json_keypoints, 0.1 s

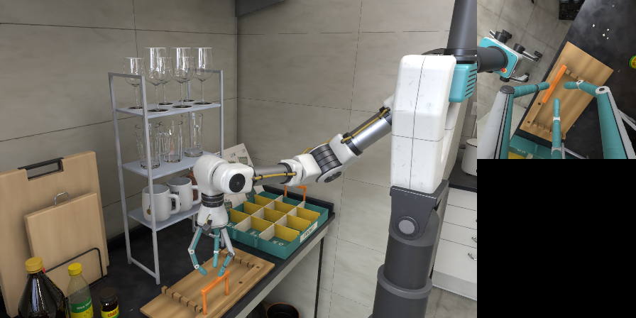R 442 215 150, 0 1 -100, 100 4 0, 36, tips 0 -24 200, 21 12 199, -21 12 200. Base. Camera -143 823 746, 60 -74 -31, -77 -63 1
{"arm": {"points": [441.7, 213.8, 270.2, 414.3, 213.4, 150.1, 470.0, 215.8, 150.3], "thumb": [0.0, -24.3, 199.6], "index": [21.0, 12.4, 199.4], "middle": [-20.8, 12.4, 199.6]}, "base": [0.0, 0.0, 0.000]}

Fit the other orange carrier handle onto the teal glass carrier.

{"arm": {"points": [443.1, 212.5, 269.3, 415.7, 212.0, 149.2, 471.4, 214.4, 149.4], "index": [20.5, 12.2, 198.9], "middle": [-20.8, 12.2, 200.0]}, "base": [0.1, 0.1, 0.000]}
